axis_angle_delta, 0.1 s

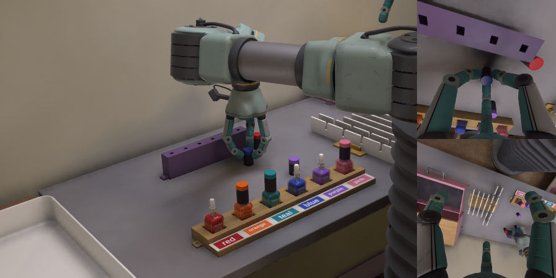R 433 -130 300, 0 0 -100, 0 100 0, 142, tips 0 -82 147, 71 41 147, -71 41 147. L 573 206 33, 0 0 -100, 83 -56 0, 22, tips 0 19 146, 16 -10 146, -17 -10 146. Base. Camera -531 749 616, 85 -34 -41, -40 -91 -6

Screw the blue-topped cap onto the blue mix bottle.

right position: 0.0 0.0 0.0; rotation: -0.24 -0.97 0.06 0.1
left position: 0.0 0.0 0.0; gripper: 1.5; thumb: 0.0 -0.2 0.0; index: -0.1 0.1 0.0; middle: 0.1 0.1 0.0
